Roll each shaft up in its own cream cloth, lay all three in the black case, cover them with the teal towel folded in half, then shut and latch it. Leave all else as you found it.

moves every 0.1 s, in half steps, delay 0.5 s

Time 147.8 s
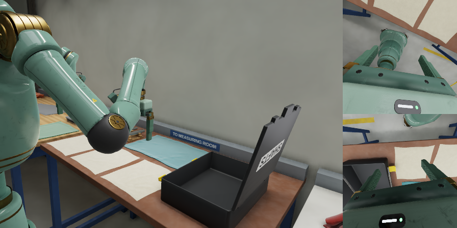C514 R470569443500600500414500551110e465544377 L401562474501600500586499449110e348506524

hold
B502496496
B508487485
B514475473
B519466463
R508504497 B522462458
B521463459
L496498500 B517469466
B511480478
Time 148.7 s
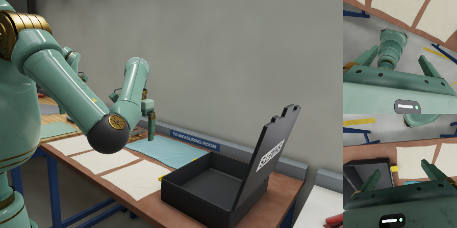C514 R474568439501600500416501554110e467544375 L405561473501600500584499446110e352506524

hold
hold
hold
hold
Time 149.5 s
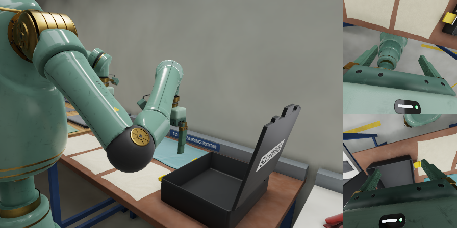C514 R497569420500600500424500565110e481544357 L434561464500600500576499435110e391506522

hold
hold
L501500512501500498500
L501500525504500497495
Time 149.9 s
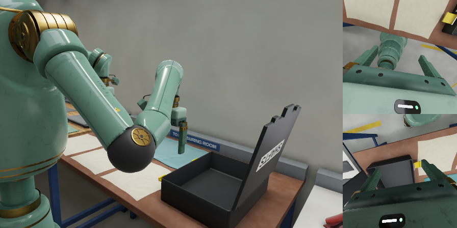C514 R498569420500600500424500565110e481544357 L435562463500600500576499435110e391506522

L499502545505500496500
L501504564507500495495
L502504582508500493500
L504504592511500492495e449510534
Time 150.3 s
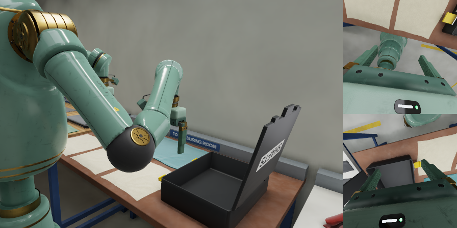C514 R498569420500600500424500565110e481544357 L434562464501600500576499435110e390506522

L504504597511500492500e448514531
L504504597511500492495e447512529
L504504597512500490500e446512526
L503504598512500490495
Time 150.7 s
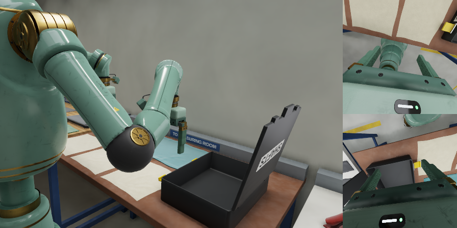C514 R498569420500600500424500565110e481544357 L435562475504600504576499435100e385506526

L501506598512500490500
L503504598512500490495
L504504597512500490500
L504504597511500492495
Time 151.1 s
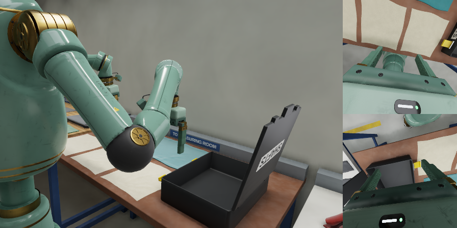C514 R498569421500600500424500565110e481544357 L436563495510599511576499435090e374508533

L504504597511500492500
L504504597512500490495
L503504598512500490500
L504502597512500490495
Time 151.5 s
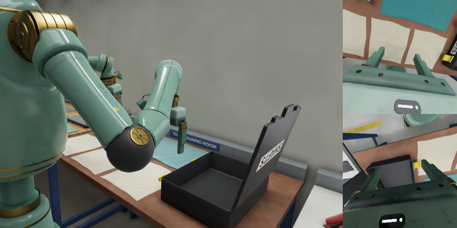C514 R498569421500600500424500565110e481544357 L437564516517597519576499435080e363510537

L504504597512498490500
L505504595512500490495
L504502597512500490500
L504502597510500489495
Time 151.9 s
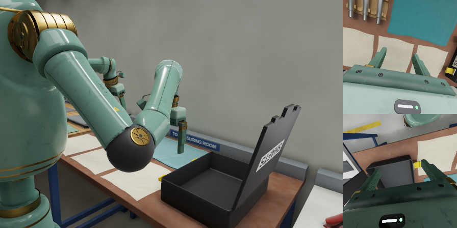C514 R498569421500600500424500565110e481544357 L438565537523594526576500435070e355512539

L504504597513500489500
L506502593513500489497
L505500586509500491500
L504500570508500493500
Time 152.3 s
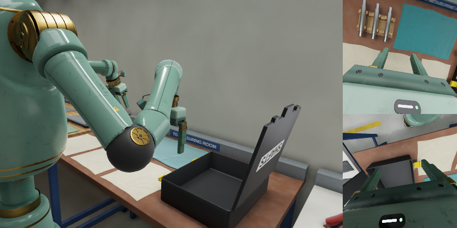C514 R498569421500600500424500565110e481544357 L439566557528590533576500435060e351514539

L504500549508500493500
L504500531
L502498514
hold
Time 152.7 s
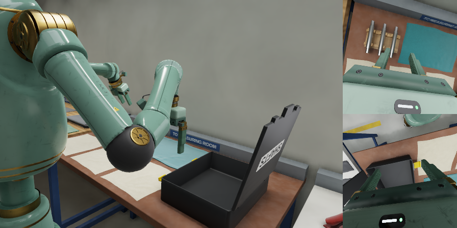C514 R498569421500600500424501565110e481544357 L440567578534585540576500435052e350515539

L500500500
hold
hold
hold
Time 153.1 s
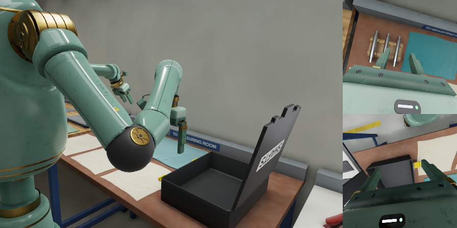C514 R498569421500600500424501565110e481544357 L440567588537582543576500435052e352516539

hold
L501498498
hold
L499498497
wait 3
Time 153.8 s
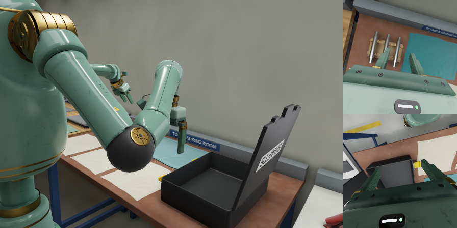C514 R498569421500600500424501565110e481544357 L440567588537582543576500435052e352516538

hold
R504500500499498497500
R511502501499494493500
R516506504499490488500
R524508506499486484500
R532508508498482478500
R539506511498478474500
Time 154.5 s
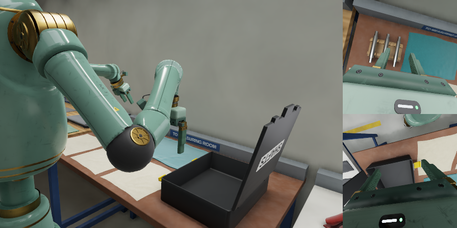C514 R498569421500600500424501565110e481544357 L440567588537582543576500435052e352516539

R546504515496474469500
R551502519494470463500
R555496524493466461500e498506508
R559490530492460455500e498506508
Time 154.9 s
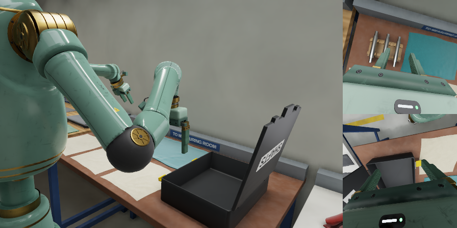C514 R501570421508600499420507560110e481544358 L440567588537582543576500435052e352516539

R559482537489456452500
R557472547486452445500 L500498500
R550462555483450442500
R542452567481446436500
